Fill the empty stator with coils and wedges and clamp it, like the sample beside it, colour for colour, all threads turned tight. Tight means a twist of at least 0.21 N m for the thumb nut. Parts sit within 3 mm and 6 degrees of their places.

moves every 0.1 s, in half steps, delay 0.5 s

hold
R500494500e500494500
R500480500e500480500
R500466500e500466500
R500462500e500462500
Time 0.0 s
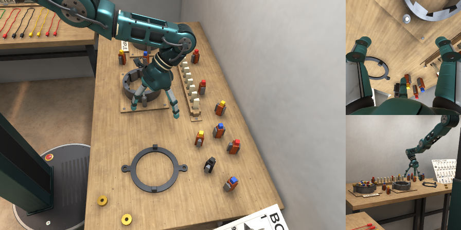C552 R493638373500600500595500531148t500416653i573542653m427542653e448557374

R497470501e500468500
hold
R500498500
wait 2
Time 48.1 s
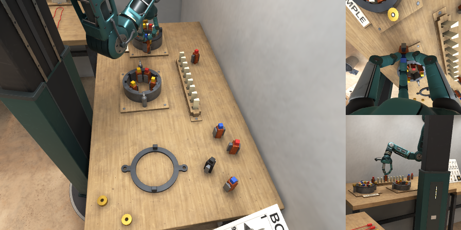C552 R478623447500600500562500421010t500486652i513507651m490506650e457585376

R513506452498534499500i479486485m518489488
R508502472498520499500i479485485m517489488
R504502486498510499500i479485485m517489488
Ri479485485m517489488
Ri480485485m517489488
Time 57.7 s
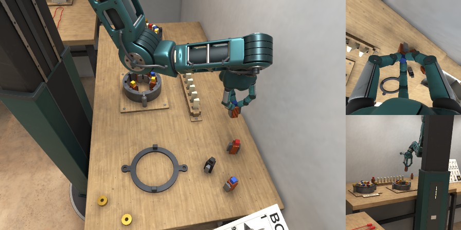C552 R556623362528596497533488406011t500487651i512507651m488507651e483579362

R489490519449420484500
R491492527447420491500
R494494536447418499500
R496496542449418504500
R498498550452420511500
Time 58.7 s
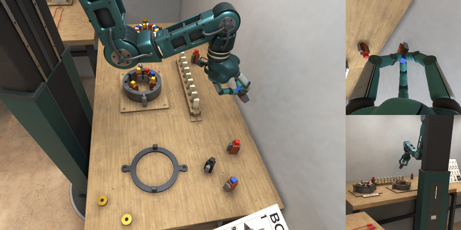C552 R558619374563578506569441543010t500487650i512507651m488507651e471583372

R422504563468422525500
R389502550474424520500
R366500536481426516500
R360500528484428516500
R360502516486432515500
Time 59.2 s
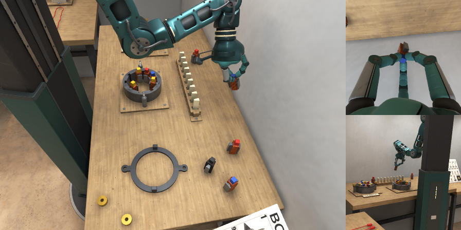C552 R555621393535593510524481595010t500487650i512507651m488507651e479580381

R360502507488432516500
R358504496490428517500
R358504487491420515500
R371504481494416510500
R390504478496416507500
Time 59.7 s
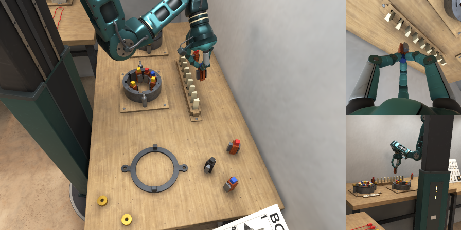C552 R523622405514599505459501591010t500487650i512507651m488507651e459585375

R415502479500424504500
R437502481501438503500
R459502487501458503500
R475500492501474503500
hold
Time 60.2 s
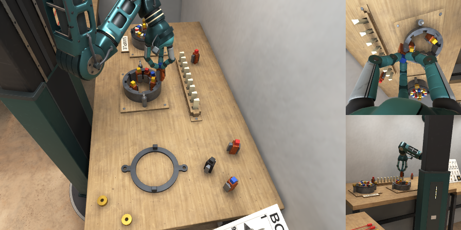C552 R488623402502600500410502543010t500487650i512507651m488507651e444582349

R496500500t500522487i470484476m532482473
R499500502502500501500i470484476m532482473
R500500500i470484476m532482473
Ri470484476m532482473
Ri470484476m532483473
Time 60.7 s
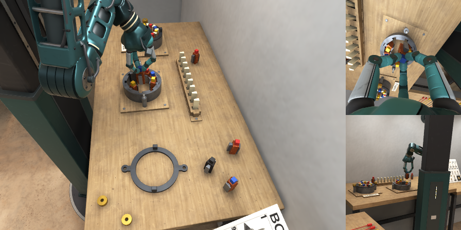C552 R475623398500600500400500501010t500487650i512507651m488507651e447578335

Ri470484476m532483473
Ri470485477m532483473
Ri470485477m532483474
R500504500501500503500i470485476m532483473
R499510502501500505500i470485476m532483473
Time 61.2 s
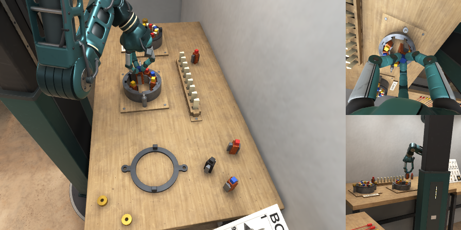C552 R475623398500600500400500501010t500487650i512507651m488507651e447578334

R499518502501502505500t500521487i470485476m532483473
R499524502502502504500i470485476m532483473
R499528502i470485476m532483473
R500530500t500522487i469484476m532483473
R501526498i469484476m532483473
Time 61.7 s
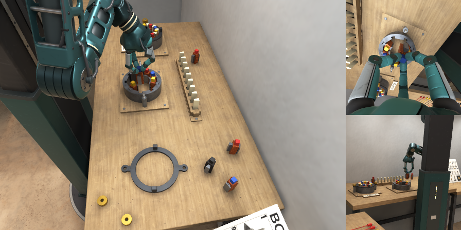C552 R475624398498600501400498501010t500487650i512507651m488507651e445577334

R501522498i469484476m532483473
R500516500i469485476m532483473
R500514500i470485476m532483473
R500518500i470485476m532483473
R500526500502500501500t500521487i470485476m532483473
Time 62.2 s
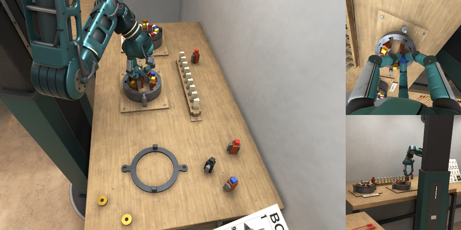C552 R475631399496600502400496502010t500487650i512507651m488507651e444577334

R500532500i470485476m532483473
R498534499504500500500i470485476m532483473
R498532499i469485476m532483473
R500526500i469485476m532483473
R499514502t500522487i469485476m532483473
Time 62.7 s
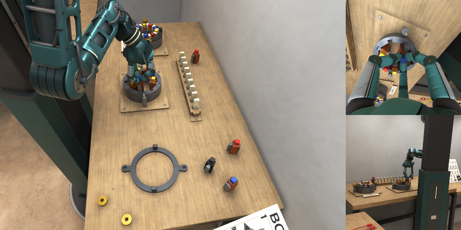C552 R475636399496600502400496502010t500487650i512507651m488507651e444577334

R499504502i469485476m532483473
Ri469485477m533483473
Ri470485477m533483473
R498504499t500517491i476488484m526487481
Rt500506497i491496496m510495495
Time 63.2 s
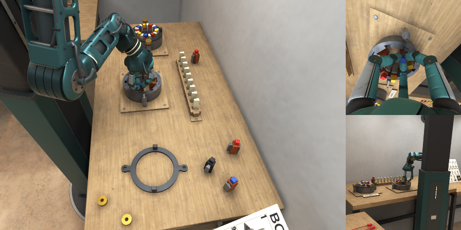C552 R475644399496600504400496502010t500487650i512507650m488507651e443577333

Rt500499500i500500501m499500500
Rt500499500i501501500
Rt500499500i502501500m499501500
Rt500499499
hold
R500502500i502501501m500500499
R500500500
R500488500
R502476501i502501501
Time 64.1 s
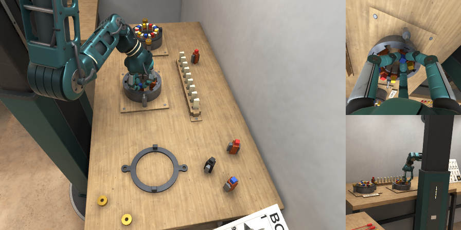C552 R475644399496600504400496502015t500484651i513507650m486508652e443577333

R504462500500504500500
R510456499500508500500t500498500i502501500m498501500
R525464497500522500500t500497501i503502501m497502501
R541480494500536500500t500496502i504502501m496502501
R564490487500554500500t500496502
R582494477500568500500i502501501m498501501
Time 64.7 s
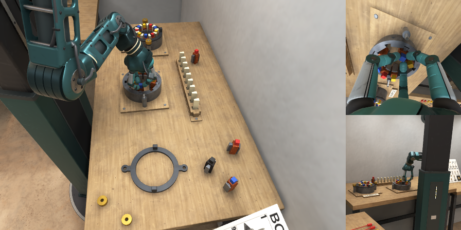C552 R475641399496600504400496502017t500483650i514508651m485508651e443577333

R595494462500580500500
R604494448500586500500
R607494434500590500500
R605496423498590499500
R583496412498590499500
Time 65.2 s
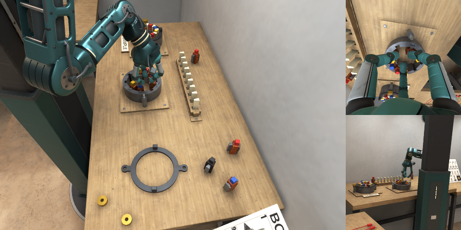C552 R486634397497600506406495534025t500479652i518510652m482510652e436580345

R562496404498590499500
R564498405500588500500
R579502412500582500500
R598504419499574497500
R607506422498568499500
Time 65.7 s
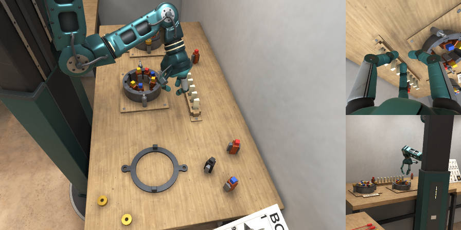C552 R512633381502600508458494590027t500478652i519511652m481511653e446585366

R608506425498562499500
R602504428498556499500
R583504440499544497500
R564504452499534497500
R542502469499524497500
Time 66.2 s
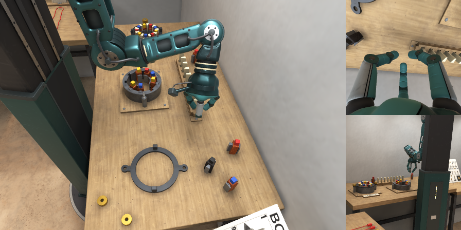C552 R533633357508600506530492595027t500478652i519511652m481511653e472583369

R526500480498514499500
R511500493500506500500
hold
hold
hold
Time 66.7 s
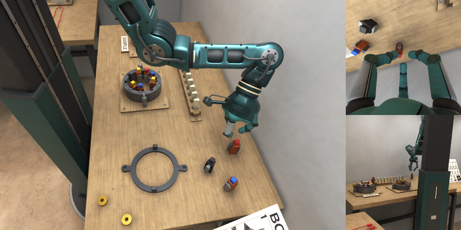C552 R555635341510599502566492574027t500478652i519511652m481511653e497572362

hold
R500508500
R500516500
R500526500500498500500
R500532500500496500500
R500538500
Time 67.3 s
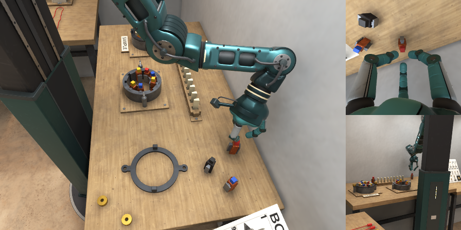C552 R558634339510599501570492571027t500478652i519511652m481511653e499571361

R501536498t500502500i498499500m503498500
R500528500t500504500i496498500m505497500
R500518500t500505500
R500510500t500504500i496498500m505497500
Rt500504500i496498500m504498500
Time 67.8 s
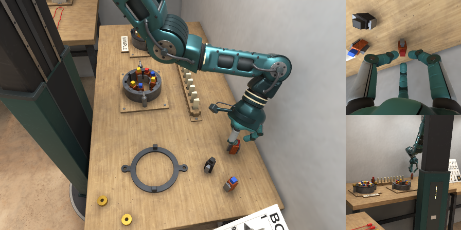C552 R558642339510599502568492573027t500478652i519511652m481511653e500570361

Rt500501500i499499500m502499499
Rt500508496i490494494m511493493
R499498502t500515492i482490488m519489487
R502486501i481489487m519489487
R502468501t500515492
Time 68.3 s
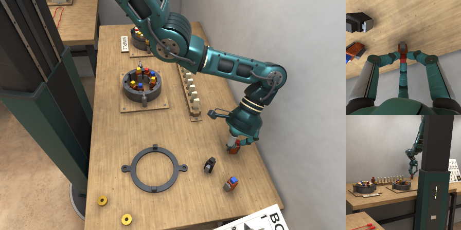C552 R558646339510599502568492573016t500483652i514508652m486508653e501569361

R500448500t500517491i481489488m516490489
R497430501500498500500t500518490i480488487m517490489
R495422504498486499500t500521487i476486483m520488486
R488426512500472500500t500523486i474484481m522487484
R470440526500458500500t500524485i473483479m522487482
